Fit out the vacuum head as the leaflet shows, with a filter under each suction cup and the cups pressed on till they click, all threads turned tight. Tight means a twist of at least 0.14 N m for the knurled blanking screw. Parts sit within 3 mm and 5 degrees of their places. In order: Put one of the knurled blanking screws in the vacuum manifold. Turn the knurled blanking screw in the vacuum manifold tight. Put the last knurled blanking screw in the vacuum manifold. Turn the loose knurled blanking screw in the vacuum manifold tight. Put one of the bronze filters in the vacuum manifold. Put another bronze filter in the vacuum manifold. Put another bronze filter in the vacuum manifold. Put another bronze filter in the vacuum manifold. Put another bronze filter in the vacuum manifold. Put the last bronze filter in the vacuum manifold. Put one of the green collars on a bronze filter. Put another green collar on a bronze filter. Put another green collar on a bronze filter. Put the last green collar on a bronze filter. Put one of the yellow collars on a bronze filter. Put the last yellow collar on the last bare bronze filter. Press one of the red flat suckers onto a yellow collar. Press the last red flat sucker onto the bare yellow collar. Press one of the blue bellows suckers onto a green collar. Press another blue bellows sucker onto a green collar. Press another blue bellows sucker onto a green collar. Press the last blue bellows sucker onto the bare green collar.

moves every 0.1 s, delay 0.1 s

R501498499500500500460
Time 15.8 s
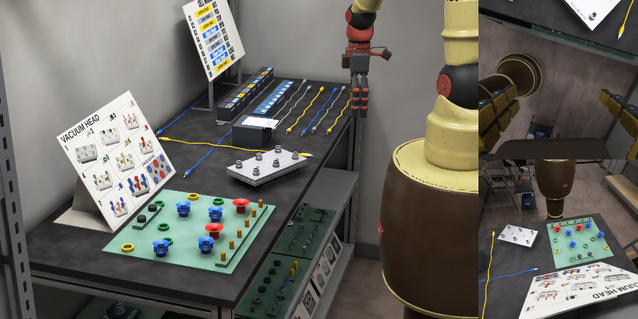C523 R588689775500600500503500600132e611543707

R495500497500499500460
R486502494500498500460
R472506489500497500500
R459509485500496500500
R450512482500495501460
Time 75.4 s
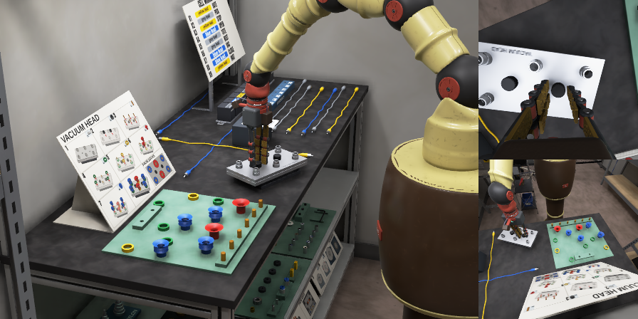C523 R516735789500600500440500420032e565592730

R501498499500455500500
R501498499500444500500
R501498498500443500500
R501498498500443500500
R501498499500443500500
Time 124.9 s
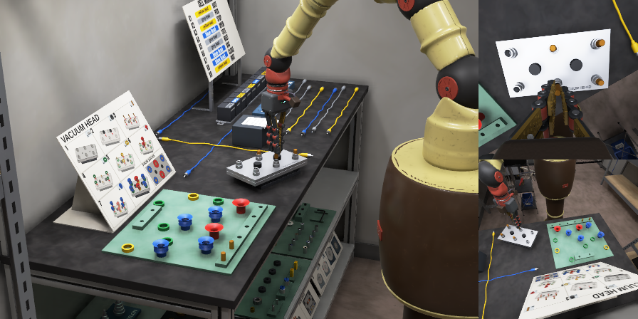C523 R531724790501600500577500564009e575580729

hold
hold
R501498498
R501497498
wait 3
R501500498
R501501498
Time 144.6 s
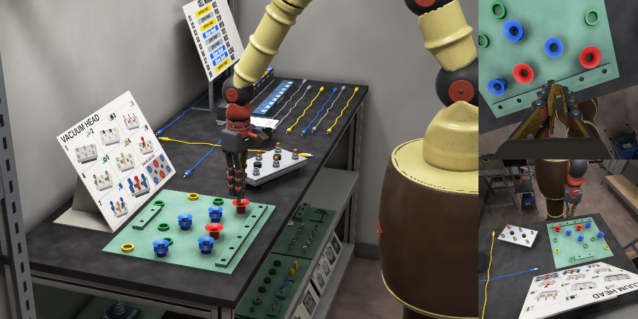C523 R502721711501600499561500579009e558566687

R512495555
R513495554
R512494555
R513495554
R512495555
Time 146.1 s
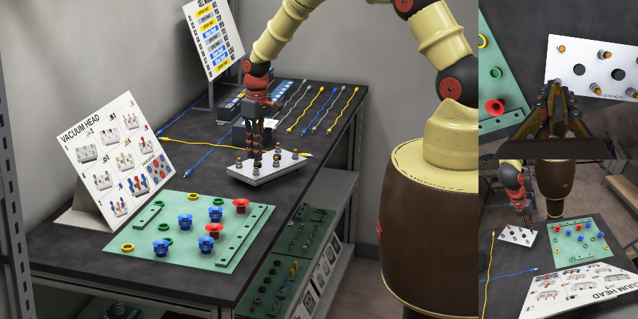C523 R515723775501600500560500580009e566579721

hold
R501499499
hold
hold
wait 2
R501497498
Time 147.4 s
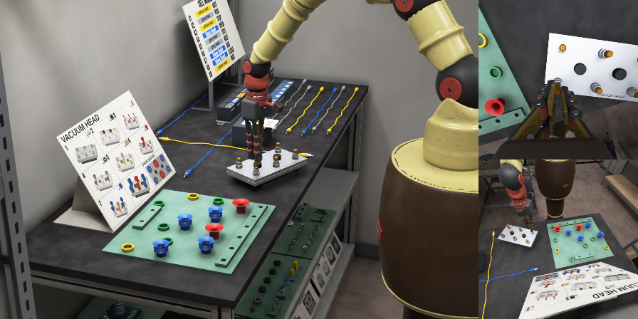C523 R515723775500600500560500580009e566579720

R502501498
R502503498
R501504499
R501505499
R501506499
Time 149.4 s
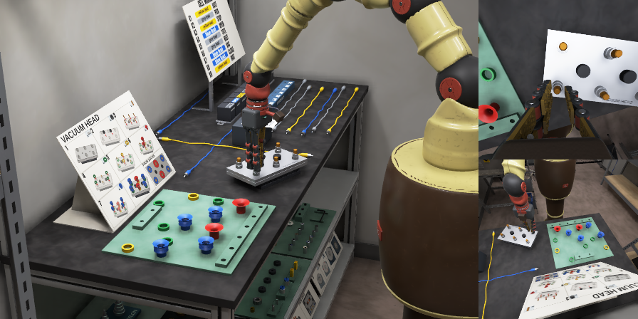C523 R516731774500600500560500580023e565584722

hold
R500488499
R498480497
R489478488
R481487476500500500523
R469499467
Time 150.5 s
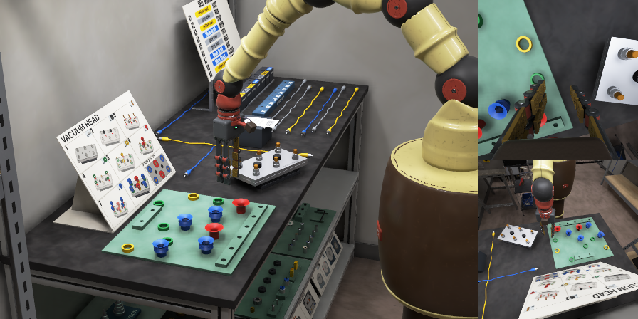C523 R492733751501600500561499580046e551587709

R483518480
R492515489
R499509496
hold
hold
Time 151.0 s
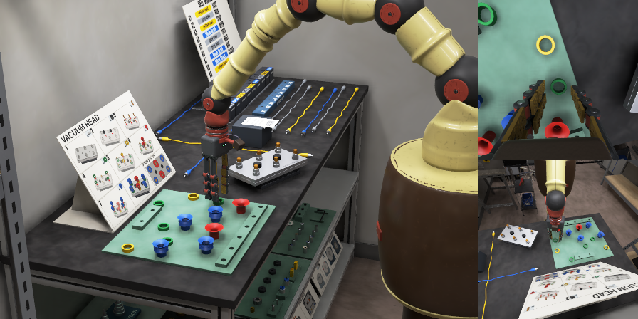C523 R487740745501600500560500580046e547593707

hold
R501502499
R501505500
R501508500
R501507500500500500460
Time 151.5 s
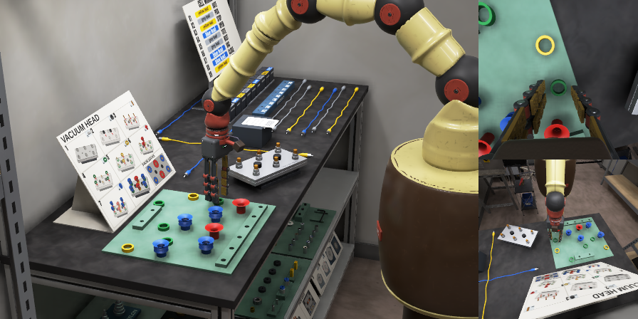C523 R487742746500600500560500580046e546594707

R501505499500500500460
R501502499500500500460
hold
R502499498
R502499499500500500460
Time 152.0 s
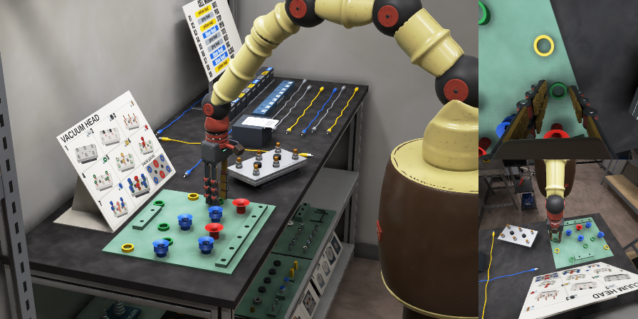C523 R487744746501600500560500580032e546596708

hold
R501498499
hold
hold
hold
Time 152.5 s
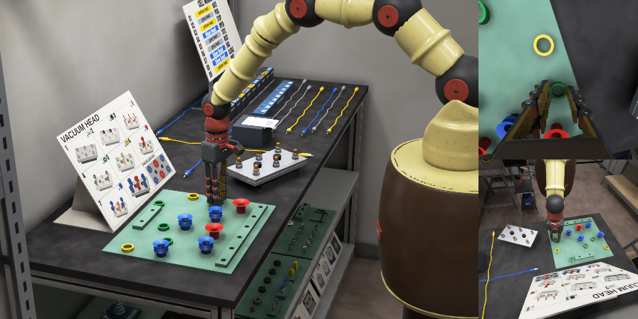C523 R487744746501600500560500580030e546596708

R501489500
R503477502
R507463509501502501500
R515457518500503500500
R522461531500503500500
R527471540500503499500
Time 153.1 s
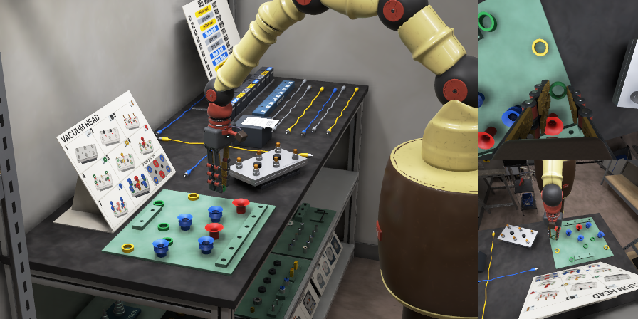C523 R489733749500600501562500578030e550587708

R531483546500503499500
R532490548500503499500
R533493548500503500500
R533492547501504500500
R533492547501504500500
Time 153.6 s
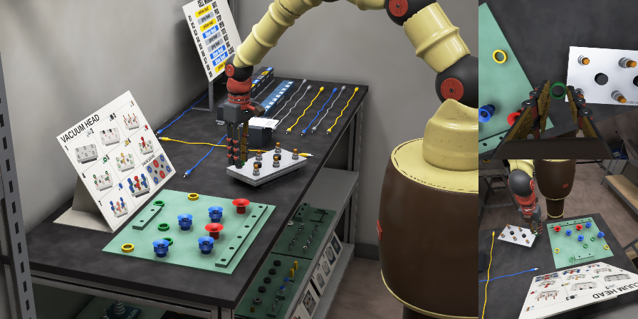C523 R506724775500600499567501575030e563583721

R533493547501503500500
R533493548501503500500
R533493548501503500500
R533494548501503499500
R532496546500503499500
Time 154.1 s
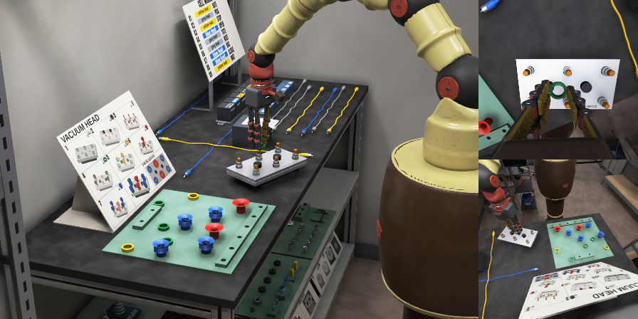C523 R522721800500600500571500571030e572587734

R529498542501503500500
R525502535501502500500
R517506522
R509509511501501500500
R502508502
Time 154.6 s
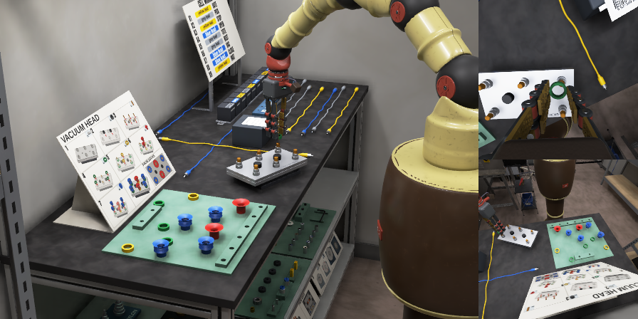C523 R534723818500600499573500568030e578595742

R501505499
hold
R501499499
hold
hold
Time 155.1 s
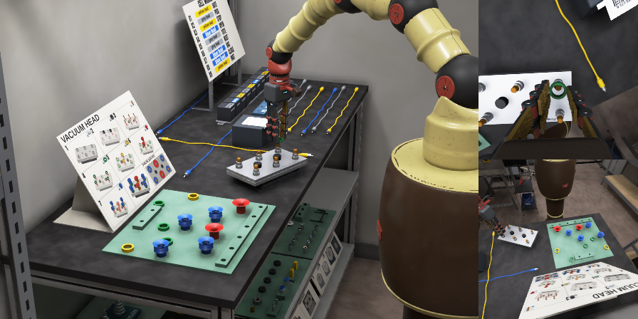C523 R534726818500600500574500568030e578596743

hold
R501502498
R502507498
R502511498
R502512499
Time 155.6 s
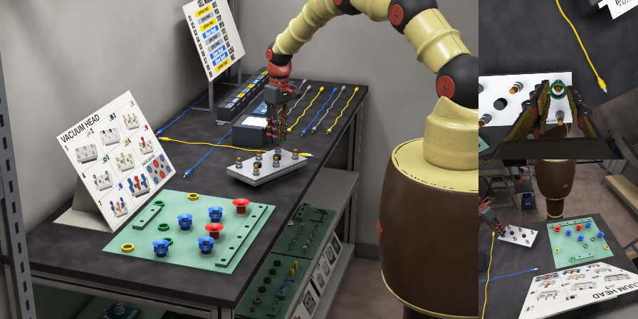C523 R534729818500600500574500568030e577598743

R501511499
R501509499
R501506498
R501505498
hold
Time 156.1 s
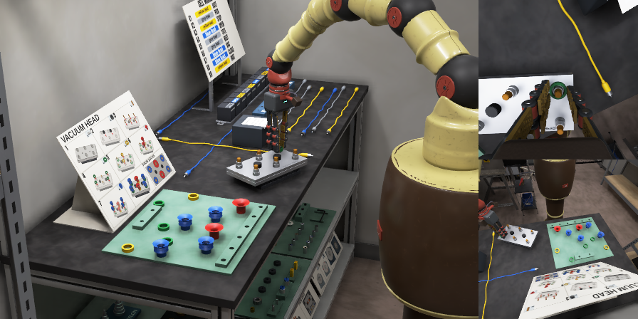C523 R534734818500600500574500568030e577601744

hold
hold
hold
R501500499500500500513
R501501499
R501501499
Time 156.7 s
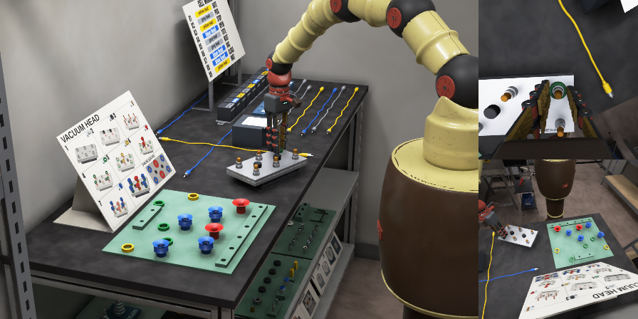C523 R534735818500600500574500568030e577603744

hold
hold
hold
hold
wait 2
R501488498
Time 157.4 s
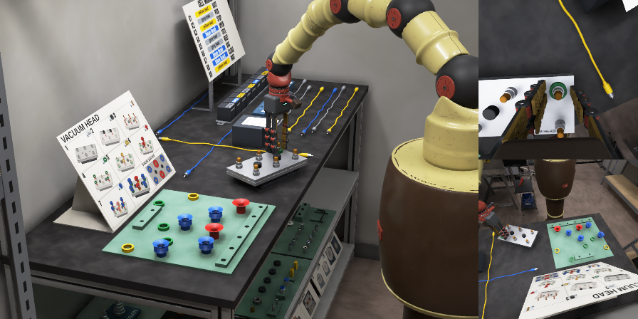C523 R534735818500600500574500568043e577603744

R499478497500500500503
R492466491500504500500
R483465482500508500500
R470471473500512500500
R462483466500513500500
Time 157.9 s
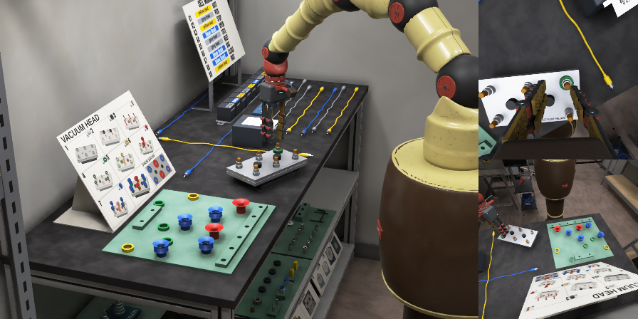C523 R527722812500600501580500560043e574592739

R457495462499513500500
R457500462499513500500
R458503462499513500500
R458502462500513500500
R458502462500513501500
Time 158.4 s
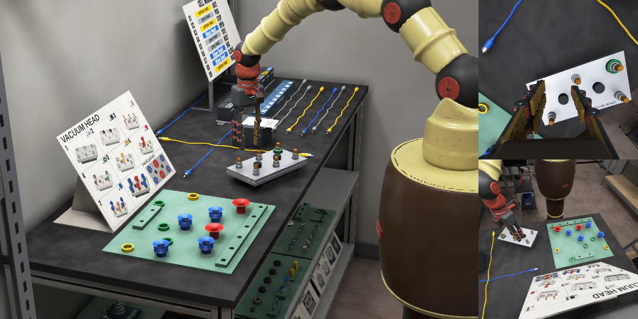C523 R505722794501600500592499540046e562592729

R457502462500514501500
R457503462500514501500
R457503462500513501500
R457503462500513501500
R457503462499513501500
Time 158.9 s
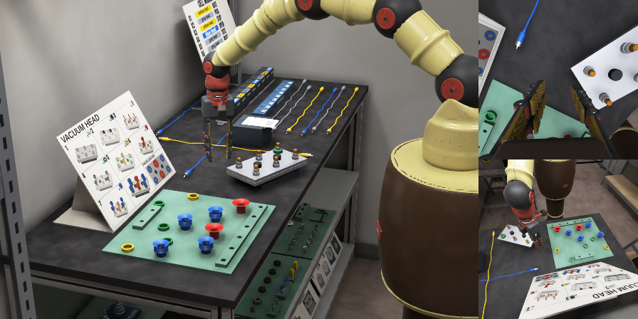C523 R482725775501600501599499517046e550596719

R457502462499513501500
R458503462500513500500
R458502462500513500500
R458504461500513501500
R458507462500513501500
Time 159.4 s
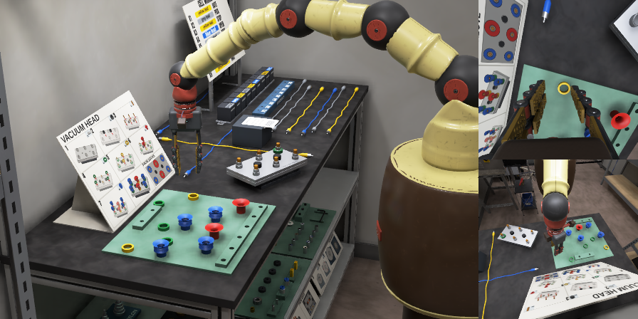C523 R462727758502600500600498495046e540603710

R460512464500513501500
R467518470500512501500
R476523477500510501500
R487522487500506501500
R496517494
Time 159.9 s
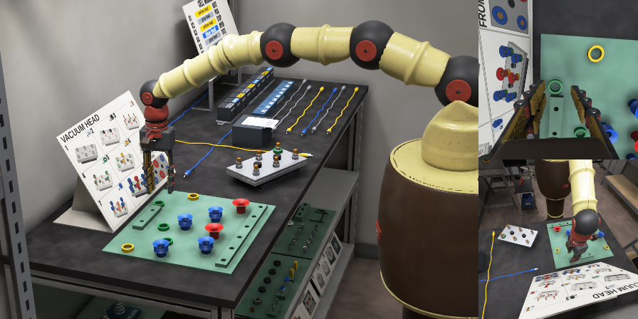C523 R444738742502600500597498474046e530623701

R501507499
R502501499500500501500
R502497499
hold
hold
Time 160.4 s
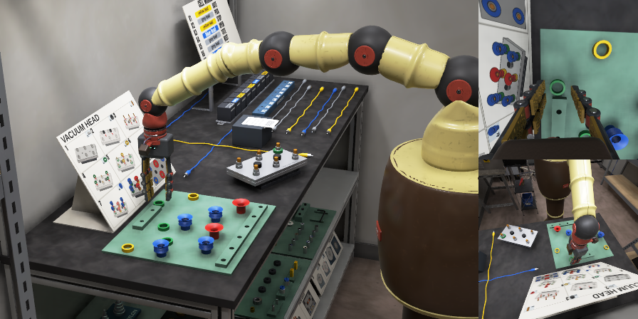C523 R444740742501600500597499474046e530625701

hold
R501501498
R501505498
R501508498
R502508499500500500460
R502505499500500501460
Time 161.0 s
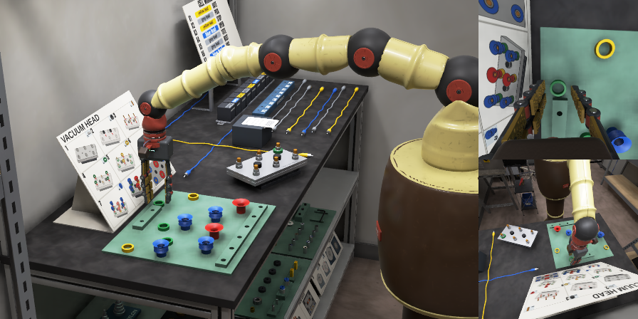C523 R443742742501600500597499474046e529628701

R502502499500500501460
hold
R502499498
R502498498500500500460
R502498498500500500461
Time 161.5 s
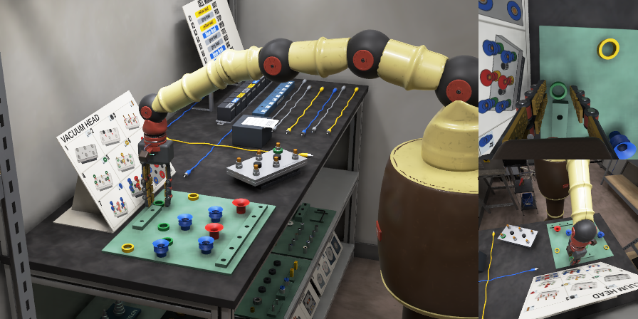C523 R443745742500600500597500474035e529630701

hold
hold
hold
hold
R503488499
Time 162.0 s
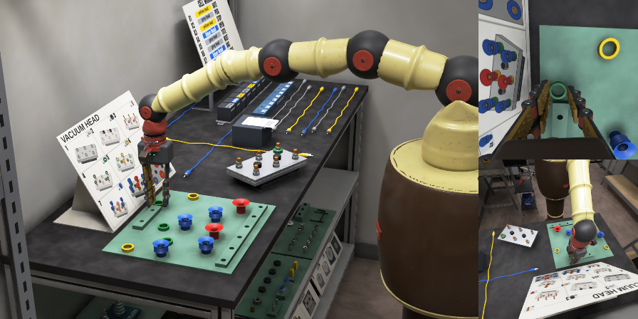C523 R443745742500600500597499474030e529629701

R505477500
R512463505
R522458510500499500500
R533461518
R543471524500499499500
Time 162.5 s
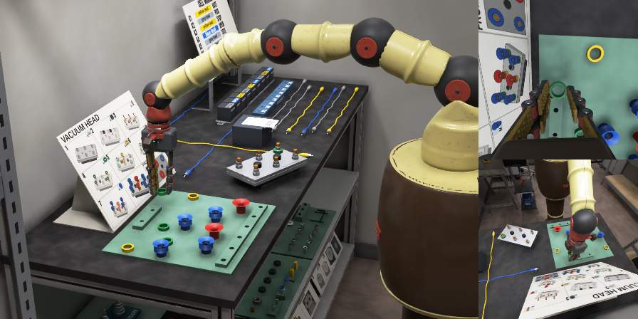C523 R448731745499600500597501475030e534609703

R549483527
R549489529500499499500
R550494529500499499500
R550495528500499499500
R551494528500499499500
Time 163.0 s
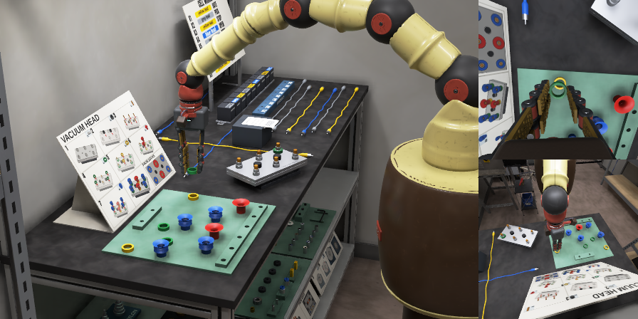C523 R470725758500600500597500476030e544596710

R551493528
R551494529501498500500
R551494529
R551495528500499499500
R550494528500499499500
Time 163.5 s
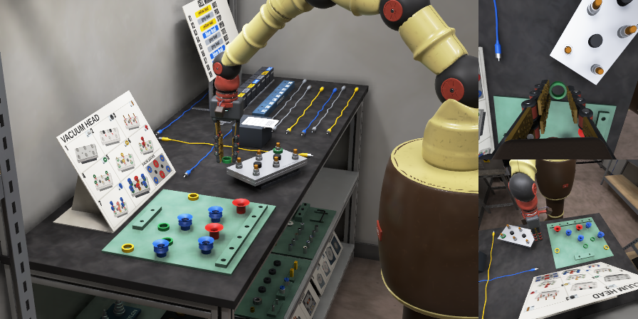C523 R498723775499600500598501479030e560585720

R550495528
R550494529
R551494528500499499500
R551495528500498499500
R550496528
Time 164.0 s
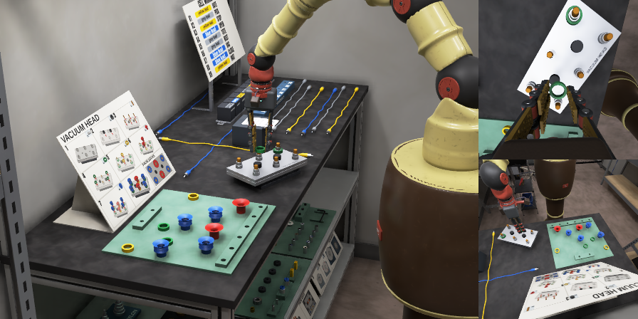C523 R524721790500600499598500480030e573581729

R549497528501499500500
R545499526501499500500
R538503521
R525508513
R513510506
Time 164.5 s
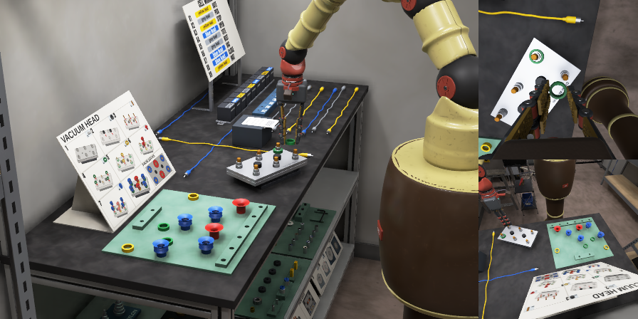C523 R546722803499600500598500482030e584581736

R504508501
R501504499
R501502498
hold
hold
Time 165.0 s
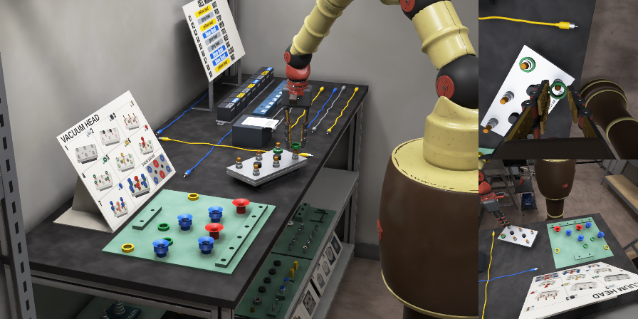C523 R547726804500600500598500482030e584583737

hold
hold
R499502499
R499506498
R499510498
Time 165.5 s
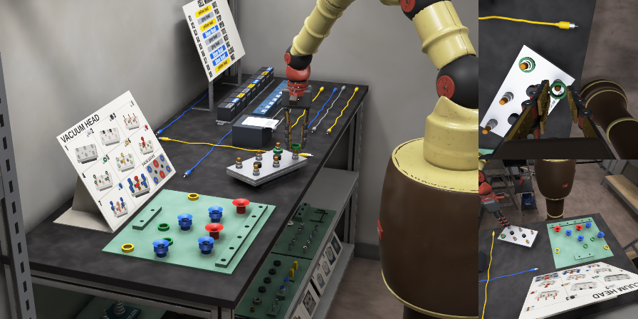C523 R547727804500600500598500482030e583585738

R500511499
R501511499
R502509499
R501506499
R501505498
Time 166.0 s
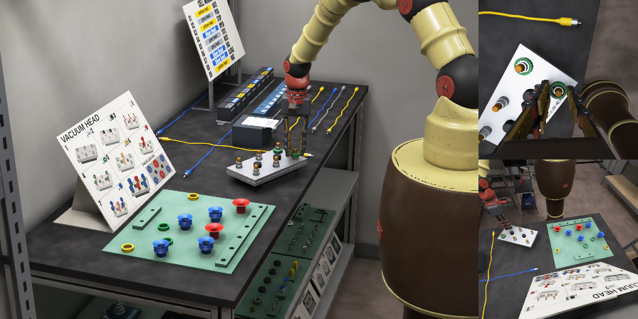C523 R547733804500600500598500482030e583588739

R501504498
hold
hold
R501497499
hold
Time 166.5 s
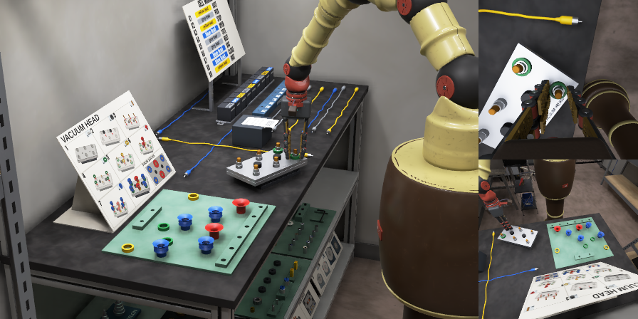C523 R547735804500600500598500482030e582589739

hold
R501500499500500500512
R501502499
hold
hold
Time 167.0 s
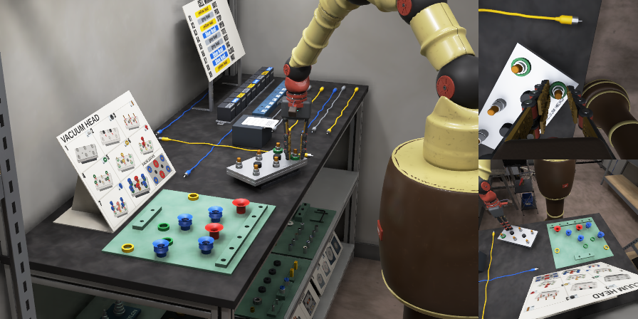C523 R547735804500600500598500482031e582590740

hold
hold
hold
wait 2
R501488499
R499477497500499500503
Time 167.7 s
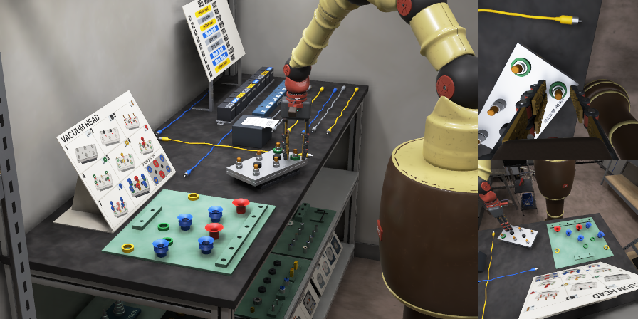C523 R547735804500600500598500482042e582589739

R491466490500496500500
R482465478500492500500
R471472468500489500500
R464485461500488500500
R460497457499488499500
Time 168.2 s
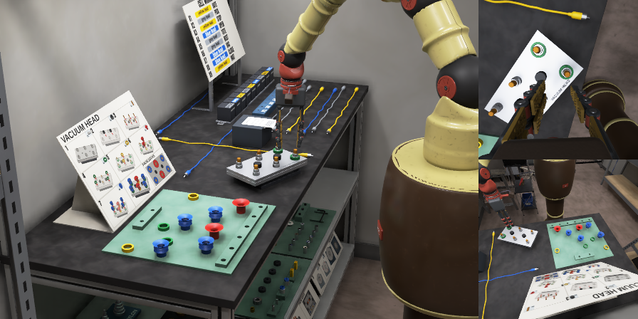C523 R540722797500600501600500492045e580579732

R459502458499487500500
R460505457499487500500
R460504457500488501500
R459503457500488501500
R459503457500487501500
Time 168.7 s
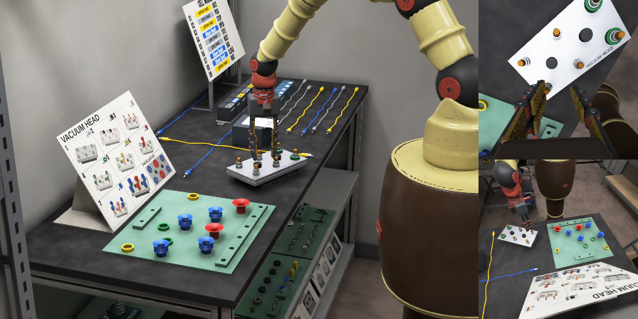C523 R516724773501600500599499516045e565578719

R460504458499487500500
R460504458499488500500
R459504458500488501500
R459504457500488501500
R460504457500488501500
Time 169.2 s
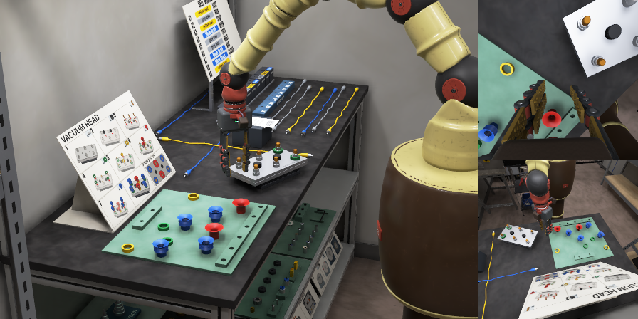C523 R497726754501600500594499535045e555581710

R460504457499487501500
R459504457499487501500
R460504457500488501500
R459504457500488501500
R460504457500488501500
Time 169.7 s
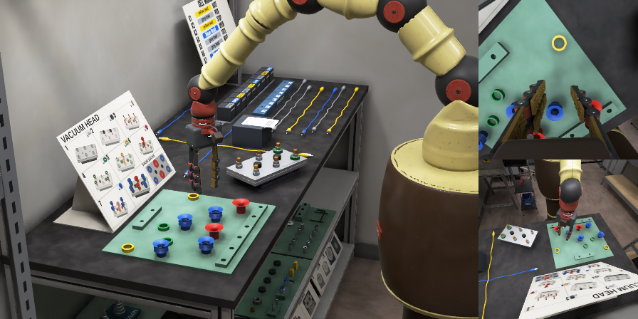C523 R476729733501600500583499555045e544587698

R460506457499487501500
R461507459499488501500
R465511463500489501500
R471514469500490501500
R483516480
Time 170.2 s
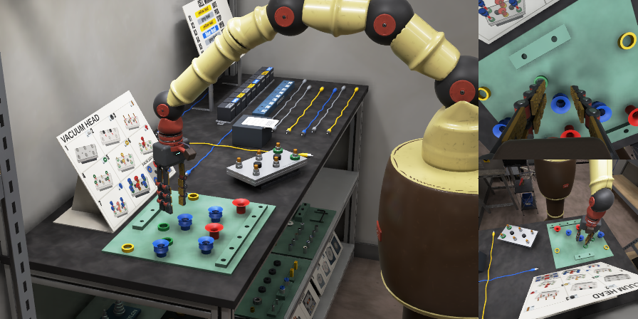C523 R455734712501600500570499571045e533597686

R492514491
R499508497500500501500
hold
hold
hold
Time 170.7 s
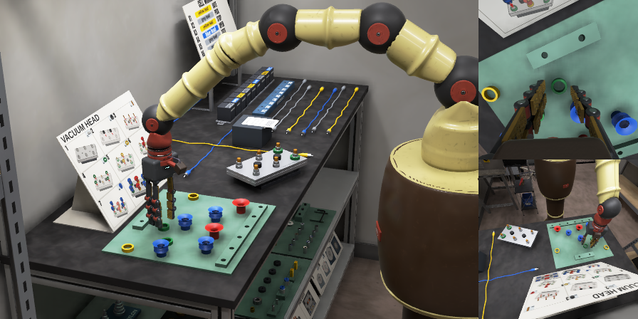C523 R450740707500600500566499575045e529604683

hold
hold
R501499500
hold
hold
R502498500
